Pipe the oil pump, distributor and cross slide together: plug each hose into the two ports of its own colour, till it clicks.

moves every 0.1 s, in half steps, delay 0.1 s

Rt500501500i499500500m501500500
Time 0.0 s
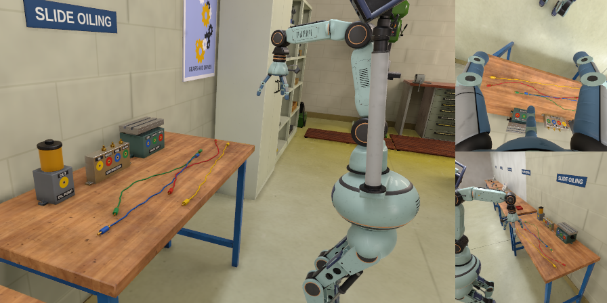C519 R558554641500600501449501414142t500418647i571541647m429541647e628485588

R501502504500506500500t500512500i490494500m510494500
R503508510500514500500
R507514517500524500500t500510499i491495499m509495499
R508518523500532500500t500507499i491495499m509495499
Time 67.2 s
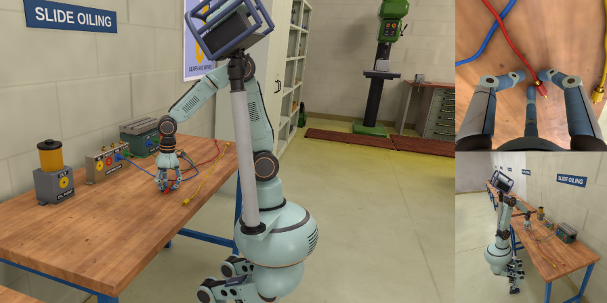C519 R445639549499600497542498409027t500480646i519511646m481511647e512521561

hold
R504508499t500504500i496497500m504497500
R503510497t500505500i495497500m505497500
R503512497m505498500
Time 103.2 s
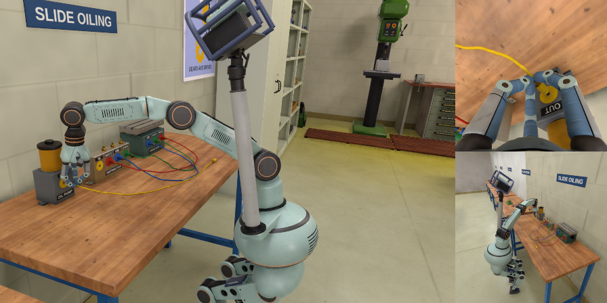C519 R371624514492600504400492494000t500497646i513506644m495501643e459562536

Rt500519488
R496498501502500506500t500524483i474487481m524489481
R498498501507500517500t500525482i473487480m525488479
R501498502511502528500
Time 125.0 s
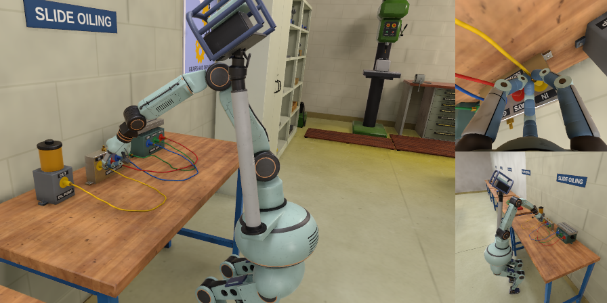C519 R383622558448584518415451481004t500491649i515500646m494500642e491529558

Rt500516493i484504496m503504501
Rt500518491i483502494m505501498
Ri482501494m506500498
Rt500519490i481500493m507499497
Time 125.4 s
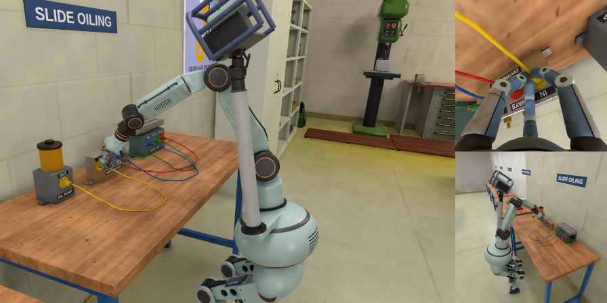C519 R381622559448583518415451481007t500489650i517499646m493500643e490530558

R490502503t500520490i480500492m508499496
R501502502t500521489i479499491m509498495
R501502502t500521489i478498490m510497494
Rt500520489i477496489m511496493
R490500503t500520489i476494488m512495493
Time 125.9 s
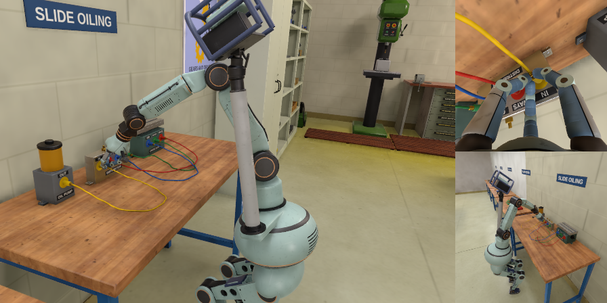C519 R382622559447583518415450481005t500493649i517502647m494502643e491529558

R485498504t500520488i475494487m513494492
R479498506t500521487i474493486m514494491
R475498507t500522486i473493485m515494490
R471498510t500520489i476496489m511497494
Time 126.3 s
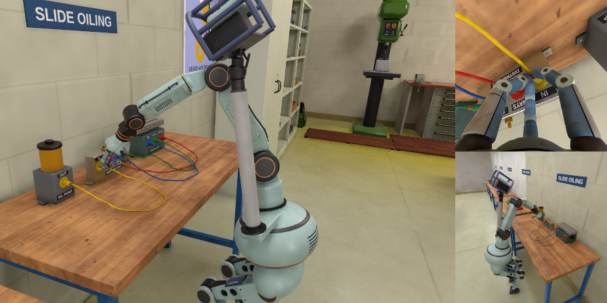C519 R382622559448583518415451481005t500492649i517500647m494500643e490530558

R470500510t500516492i481500493m505500498
R470500510t500513494i486504496m500503500
hold
hold
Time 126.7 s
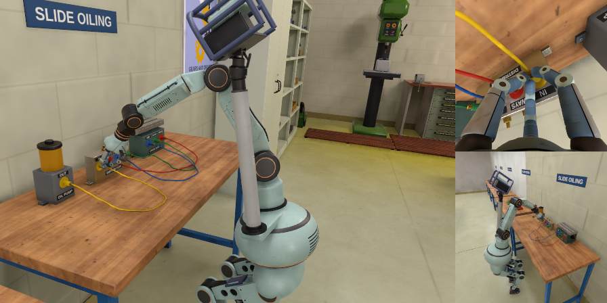C519 R381621560448584518415451481007t500489650i518498646m496501642e490530558

hold
R492508502t500514494i489501497m499501501
R510510497t500504496i494504499m494504503
R515508496t500492498i501506500m489507504
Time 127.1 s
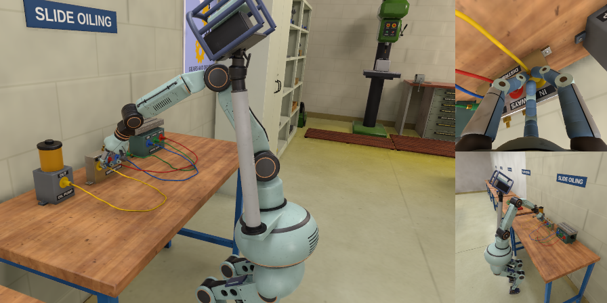C519 R381621559448583518415451481007t500489649i517499646m495503643e490530558

R517506493t500486499i503506500m488507503
R515500494t500486500i503506500
R510492497t500495500i501507500
R514474498498500492500i500504500
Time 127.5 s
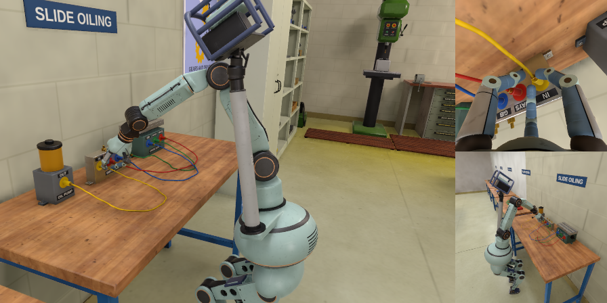C519 R384622558447583518416450481025t500479647i519507647m483510646e493528558

R523452494493500483500t500501500i499502500
R545440484491500475500
R566436474491500473500
R577438471491500473500
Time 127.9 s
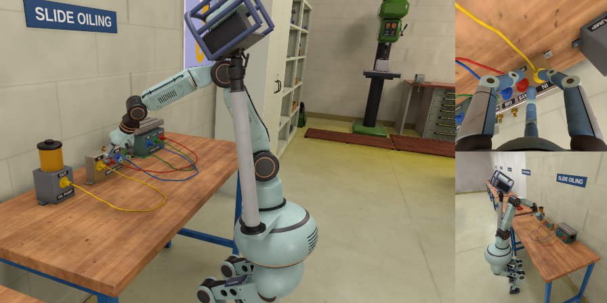C519 R390613557456588515411459483027t500478647i519511647m482511646e498526559

R582444472491500473500
R568456476492500477500
R553468480493500483500
R530482490497500488500
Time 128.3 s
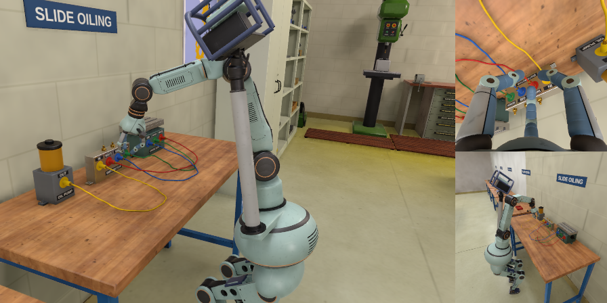C519 R407602551472596510405474485027t500478647i518511647m482511646e508522559

hold
R500500500
hold
hold
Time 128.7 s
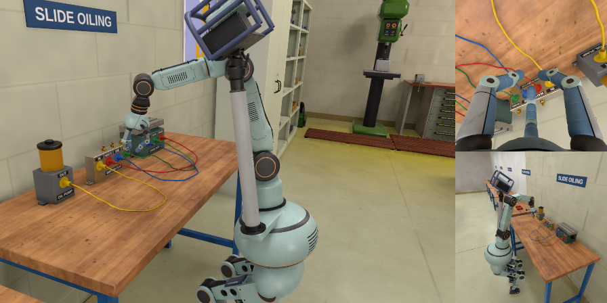C519 R411599549477597508404478485027t500478647i518511647m482511646e509521560

hold
hold
hold
hold
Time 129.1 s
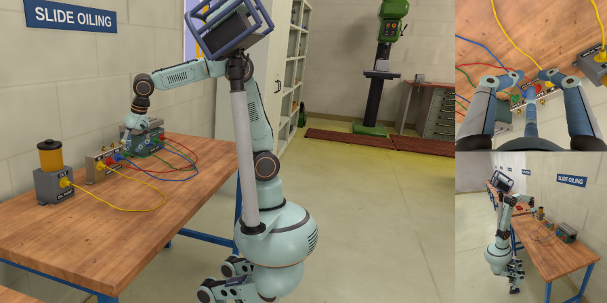C519 R411599549477597508404478485027t500478647i518511647m482511646e509521560

hold
hold
hold
hold
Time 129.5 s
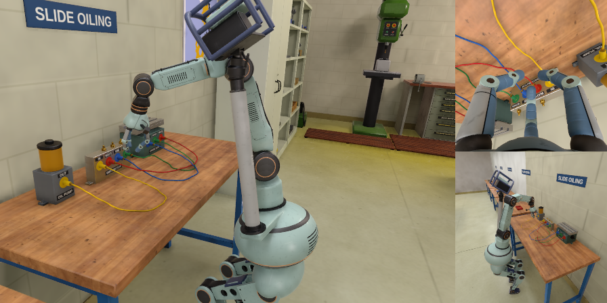C519 R411599549477597508404478485027t500478647i518511647m482511646e509521560

done
